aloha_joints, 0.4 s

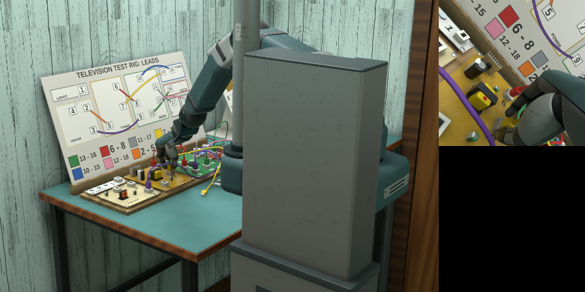R joints -74 69 70 -2 -15, 253 699 48, 18 8 -98, 7 99 9, 9, tips 15 30 124, 15 64 126, 6 43 76. Torso joints 695. Base. Camera -1022 -555 698, 73 61 -31, 64 -77 0
[-1.294, 1.199, 1.223, -0.036, -0.260, 0.09, 0.015, 0.030, 0.124, 0.015, 0.064, 0.126, 0.006, 0.043, 0.076, 0.695, 0.000, 0.000, 0.000]

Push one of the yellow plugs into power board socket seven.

[-1.323, 1.088, 1.276, 0.060, -0.263, 0.10, 0.015, 0.029, 0.124, 0.015, 0.063, 0.125, 0.006, 0.044, 0.076, 0.695, 0.000, 0.000, 0.000]
